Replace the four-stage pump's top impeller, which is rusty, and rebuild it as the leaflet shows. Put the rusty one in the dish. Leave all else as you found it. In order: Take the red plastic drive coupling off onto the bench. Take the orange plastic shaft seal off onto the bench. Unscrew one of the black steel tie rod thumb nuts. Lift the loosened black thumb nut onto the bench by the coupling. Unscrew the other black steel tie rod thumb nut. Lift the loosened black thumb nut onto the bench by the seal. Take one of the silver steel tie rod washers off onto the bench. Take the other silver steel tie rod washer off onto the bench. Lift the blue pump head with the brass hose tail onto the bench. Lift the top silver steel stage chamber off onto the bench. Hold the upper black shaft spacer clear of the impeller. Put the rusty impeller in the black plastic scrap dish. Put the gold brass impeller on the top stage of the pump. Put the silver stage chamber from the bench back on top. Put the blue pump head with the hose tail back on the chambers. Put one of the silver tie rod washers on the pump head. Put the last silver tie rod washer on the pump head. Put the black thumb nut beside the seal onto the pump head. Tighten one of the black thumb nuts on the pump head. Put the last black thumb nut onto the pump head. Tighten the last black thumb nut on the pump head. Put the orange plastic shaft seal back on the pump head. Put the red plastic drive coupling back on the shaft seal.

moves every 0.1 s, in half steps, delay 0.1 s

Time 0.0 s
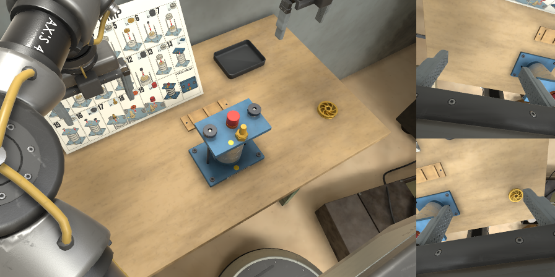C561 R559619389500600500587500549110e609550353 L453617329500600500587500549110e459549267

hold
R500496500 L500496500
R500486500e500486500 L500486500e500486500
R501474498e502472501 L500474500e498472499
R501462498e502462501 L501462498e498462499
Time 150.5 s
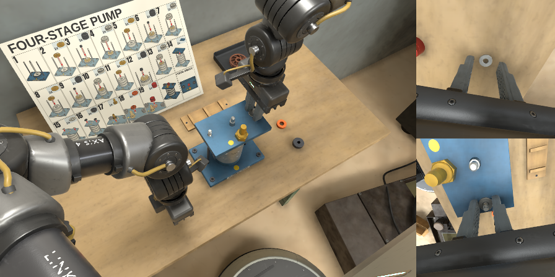C561 R531641343500600500450500587021e584546361 L486678298500600500550500413036e440574276

L500510500
L500510500
L500508500
L500508500
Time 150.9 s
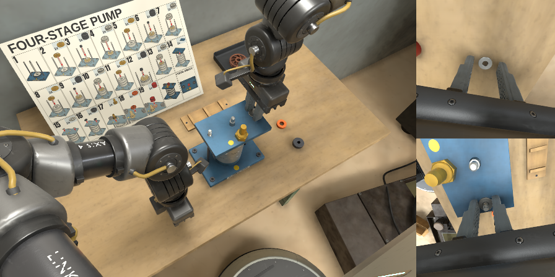C561 R531641343500600500450500587021e584546361 L486680298500600500550500413036e440576276

L500508500
hold
hold
hold
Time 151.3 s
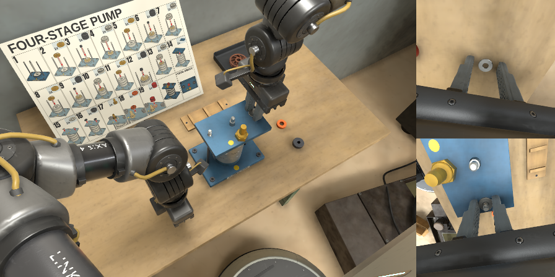C561 R531641343500600500450500587021e584546361 L486681298500600500550500413036e440577276

R502502501500502500523 L500500500500500500474
hold
R500502500500500500500
hold
hold
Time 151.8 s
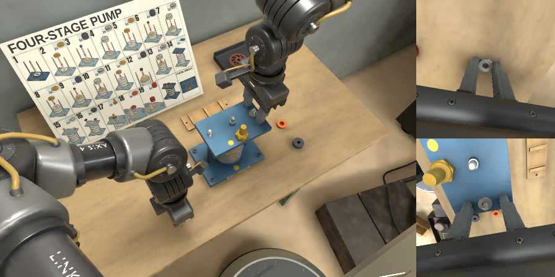C561 R531641343500600500451500587044e584546361 L486681298500600500550500413021e440577276

hold
R501496498 L500494500
R501484498 L500482500
R500464500 L503464502
R500442500 L507444507e504454508
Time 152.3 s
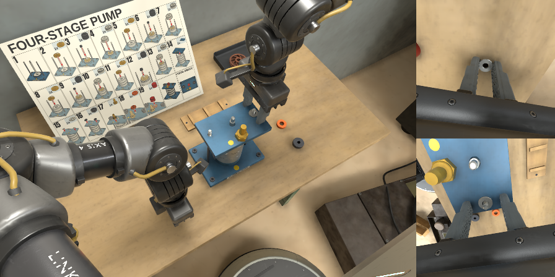C561 R531640343500600500451500587044e584546361 L486680298500600500550500413021e440576276

R517444500e507472493 L512428518e507438512
R550476501e546478514 L518418527e514430515
R577516504e564500527 L522414535500500500500e521430519
R585542507e563522531 L528414541
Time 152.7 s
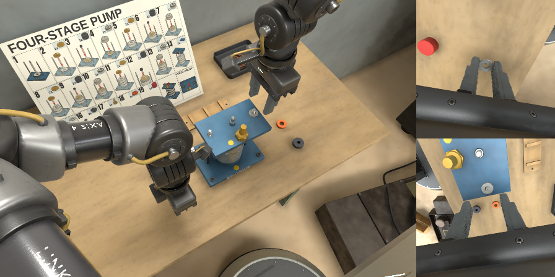C561 R538631343500600501451499587044e593539363 L489663302500600500550500413021e443560279

R580556504e556538531 L528418544
R574566502e553544529 L529420546
R568570500 L529420546
R563574500 L530422548
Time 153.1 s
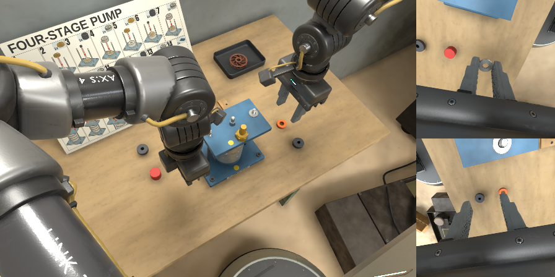C561 R553642344500600500451500587044e602546368 L494647310500600500550500413021e448550282

R557578502 L534424553
R547578503 L535432555
R536576500 L535446555
R523566501 L531476550
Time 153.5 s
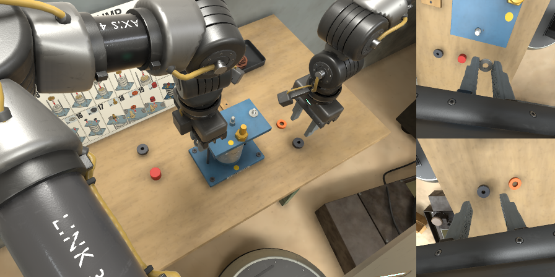C561 R565658344500600500451500587044e610559372 L501631321500600500550500413021e457539286

R512554501500500500500e505540503 L523508537
R504540501e502528501 L509530518
R503526499e498518499 L501536503
R501512498 L498530499
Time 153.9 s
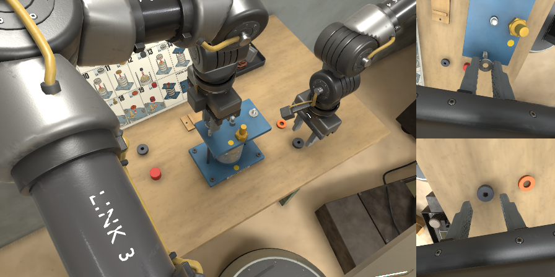C561 R569670344500600500451500587044e612569373 L506631329500600500550500413021e463539291

L498520499
L501510498
hold
hold
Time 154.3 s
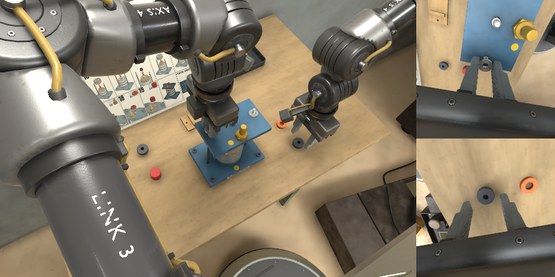C561 R569672344500600500451500587044e612570373 L506635329500600500550500413021e463543292

hold
R498500499
R498504499 L500502500500502500500
R500508500 L499504502
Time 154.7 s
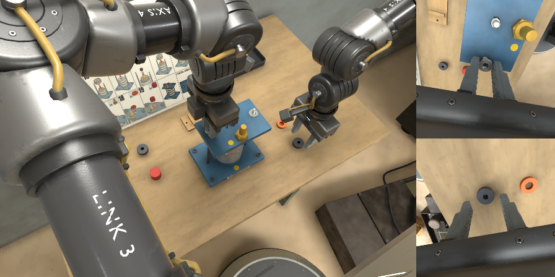C561 R569672344500600500451500587044e612570373 L506636329500600500550500413021e463543292

R500508500 L499508502
R500508500 L500510500
R498508499 L501512498
R498508499 L498512499
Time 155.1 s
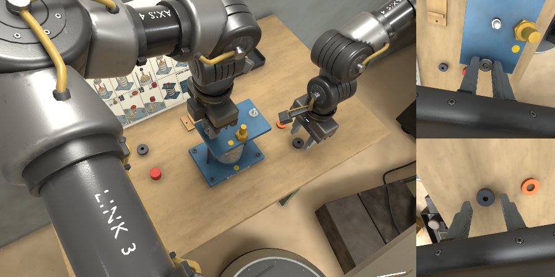C561 R569674344500600500451500587044e611571373 L506637329500600500549500413021e463544292

R500508500 L500510500e503500502
R500510500 L500510500
R500510500 L500510500
R500510500 L500508500
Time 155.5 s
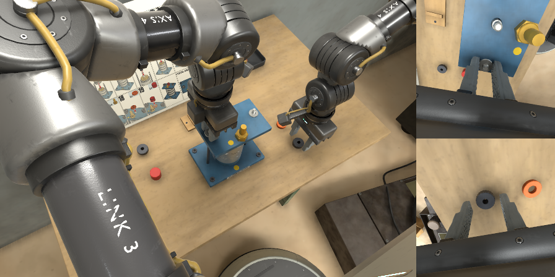C561 R568676344500600500451500587044e611573372 L506640329500600500549500413021e463545293

R500510500 L500504500
R500510500
R500510500
R500512500
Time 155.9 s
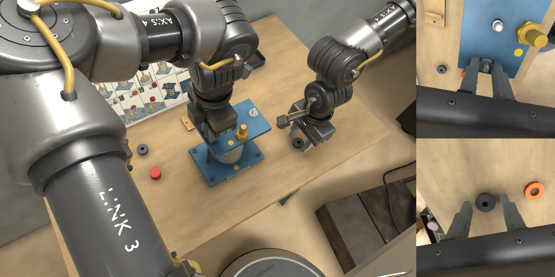C561 R568678344500600500451500587044e611575372 L506641329500600500549500413021e464546293

R500512500
R500508500
hold
hold
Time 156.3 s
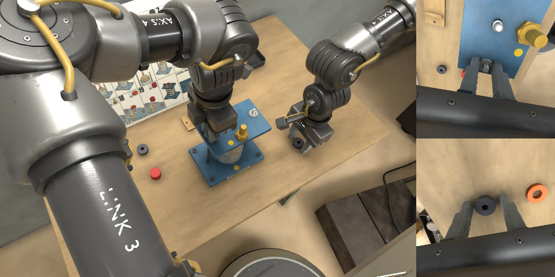C561 R568680344500600500451500587044e611577372 L506641329500600500549500413021e464546293

R501500498500500500474 L499500497500500500523
hold
L500500500
hold
R500498500 L500498500
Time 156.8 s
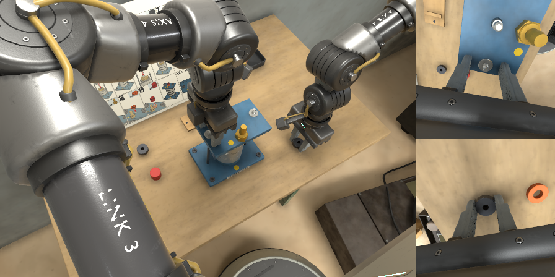C561 R568680344500600500451500587028e611577372 L506641329500600500549500413044e463546293

R500488500 L500488500
R498476499500496500500 L500474500
R496452499500468500500 L501452498
R494428498500436500500 L496436499
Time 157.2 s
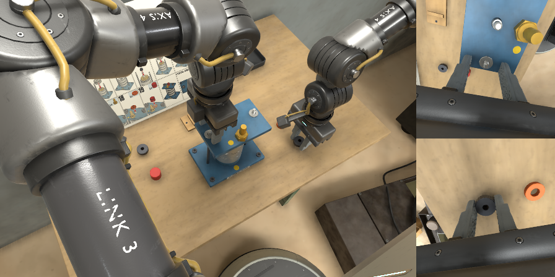C561 R568677344500600500447500585028e611575372 L506637329500600500549500413044e463544293

R489418498500410500500e489422498 L467458506
R484422499500396500500e489424495 L429494515
R478430500500392500500e487432491 L410526518
R474436499501390498500 L406546520
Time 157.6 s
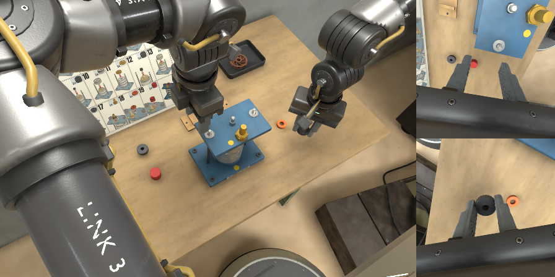C561 R566660344499600500406499533028e610560372 L497631331500600500549500413044e460539288

R471440500500388500500 L412560519
R472446498500392500500 L420564518
R470446498500390500500e480448484 L423570517e482544498
R467450499500390500500e476448481 L430574517e487546501
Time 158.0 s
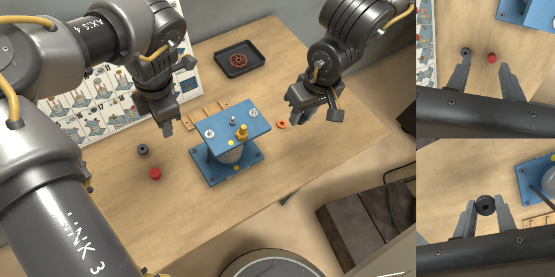C561 R559646344500600500417500445028e605546369 L476646336500600500549500413044e452550286

R462450498500388500500 L435580514e491552503
R458452498500390500500 L446582511
R455454498500390500500 L463578508
R452456499500390500500 L477568506
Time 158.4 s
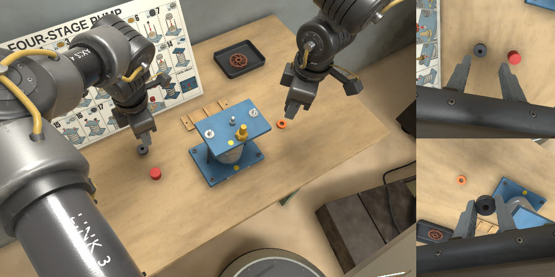C561 R551637344500600500475500403028e601538366 L465661338501600500549499413044e451558287

R446456497500390500500e463458470 L488552504
R437458496500392500500e454458464 L494538501
R433472495500402500500e448476467 L500522500
R433490495500414500500e445490470
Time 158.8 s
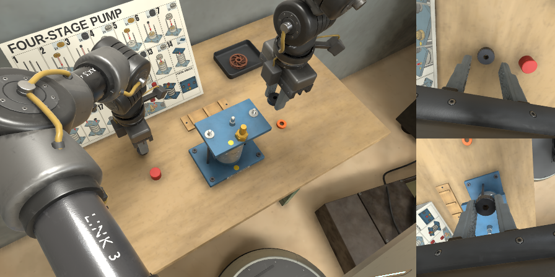C561 R537628343500600500559500419028e590529358 L462671339500600500549500413044e452568288

R457514499501448503500e461506483
R483532500501480503500
R500536500
R504526501
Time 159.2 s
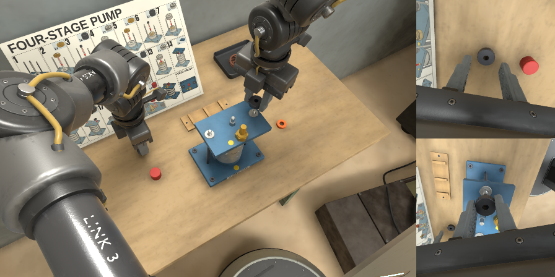C561 R531632343500600500576500435028e584531356 L462672339500600500549500413044e452568288

R502514501
hold
hold
hold
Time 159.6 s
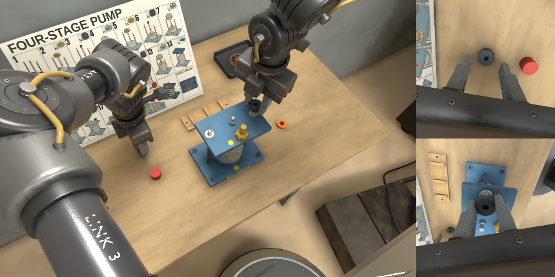C561 R531635343499600500576501435028e584533356 L462671339500600500549500413044e452568288

hold
R500502500
R500504500501500498500
R500506500
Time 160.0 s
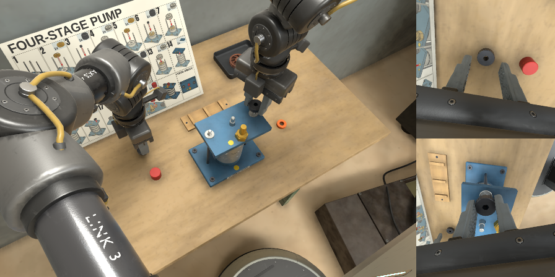C561 R531635343499600500576500435028e584533356 L463671339500600500549500413044e452568288

R500506500
R501506498
R501508498
R499510497
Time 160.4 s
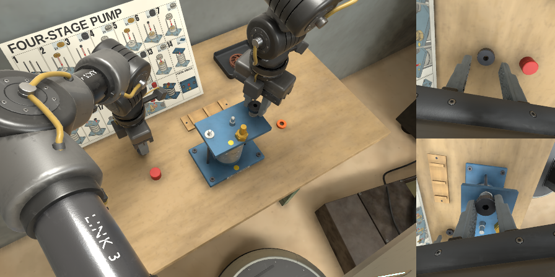C561 R531636343500600501576500435028e583534356 L462671339500600500549500413044e452568288

R498508499
R498504499
hold
hold
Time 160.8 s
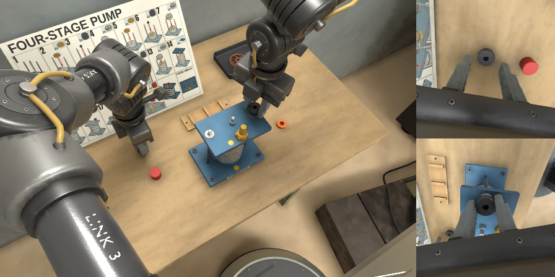C561 R531638343500600501576500435028e582535357 L463671339500600500549500413044e452568288

hold
R499500497499546502500
R499500497499592502500
R499502497499610502500
R499502497499612502500
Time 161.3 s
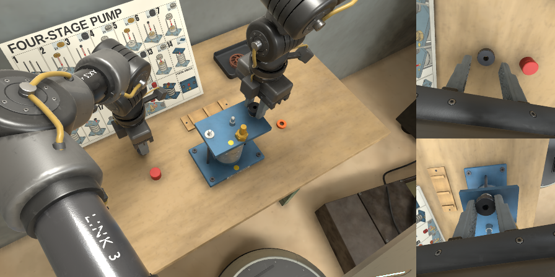C561 R531638343500600501551500414028e583537358 L462672339500600500549500413044e452568288

R499500497499614502500e505522511
R499500497500614500500
R499500497500614500500
R498500499499612502500e504520508
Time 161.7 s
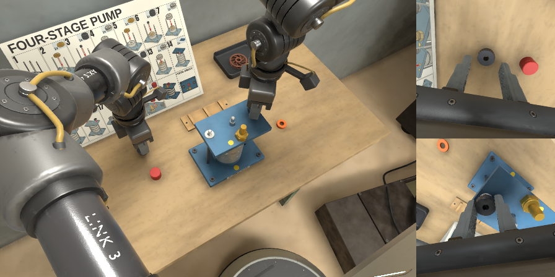C561 R531638343500600500461500408028e584543361 L462671339500600500549500413044e452568288

R498500499500614500500
R498500499500614500500e502504501
R500500500502612501500e501494498
R501502498502612501500
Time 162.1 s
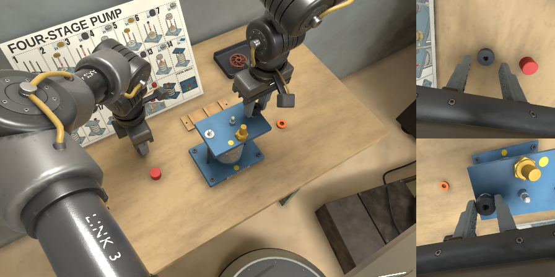C561 R531638343500600500410500457028e584545361 L463671339500600500549500413044e452568288

R501502498500612500500e502500501
R501500498500612500500e498496499
R501502498500612500500
R501502498500612500500e502502501
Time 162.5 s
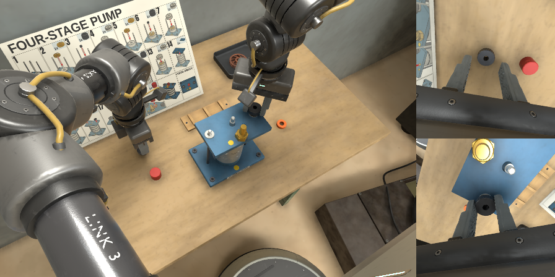C561 R531638343500600500412500547028e585545361 L462671339500600500549500413044e452568288

R501500498500612500500e499494497
R501500498500612500500
R501500498500614500500e502500501
R501500498500614500500e498496499
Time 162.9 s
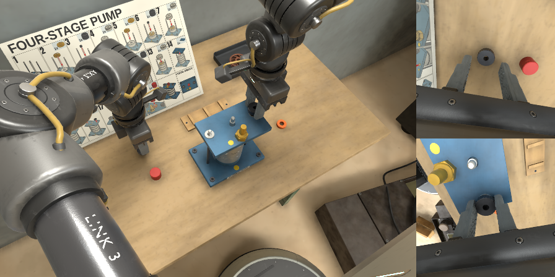C561 R531638343500600500466500594028e585546361 L462672339500600500549500413044e452568288

R501500498500614500500
R501500498500604500500e504512505
R501500498500566500500
hold
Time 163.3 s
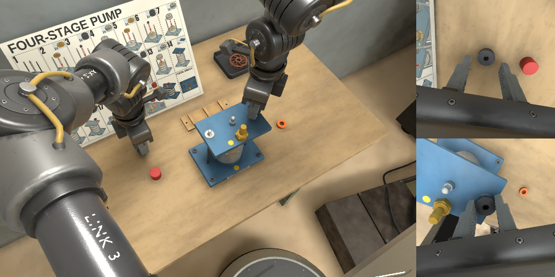C561 R531638343500600500545500589028e585546362 L462672339500600500549500413044e452568288

R501500498500504500500
hold
R501502498500500500514
R501502498500500500509
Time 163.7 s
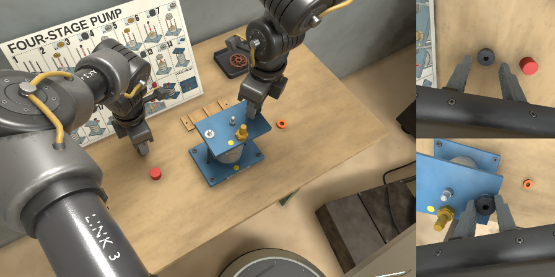C561 R531638343500600500554500584028e585547362 L462671339500600500549500413044e452568288

hold
R501500498
hold
hold
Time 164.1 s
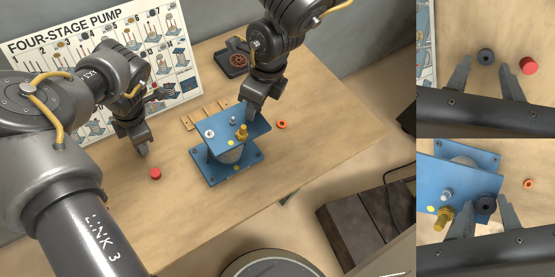C561 R531638343500600500555500584037e585547362 L462671339500600500549500413044e452568288

R500500500500492500500
R500500500500456500500
R500500500500416500500
R500500500500396500500
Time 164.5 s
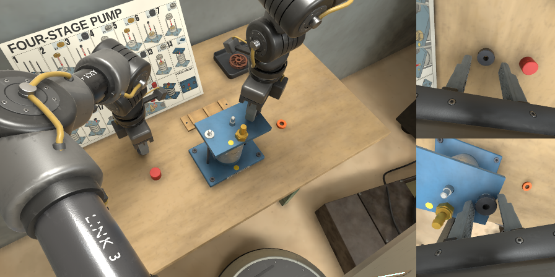C561 R531638343500600500543500590037e585546362 L462671339500600500549500413044e452568288

R498498499500392500500e496478492
R500498500500392500500
R500500500500394500500e497476491
R500500500500392500500
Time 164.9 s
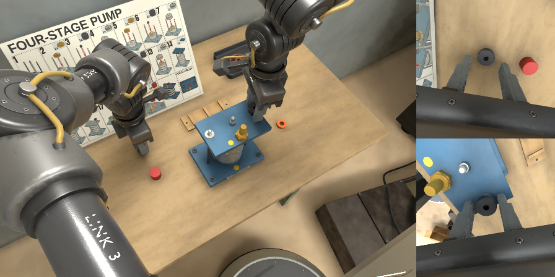C561 R531638343500600500457500590037e583541360 L462671339500600500549500413044e452568288

R500498500500392500500
R500498500500392500500
R500500500500392500500e495478489
R501500498499392502500
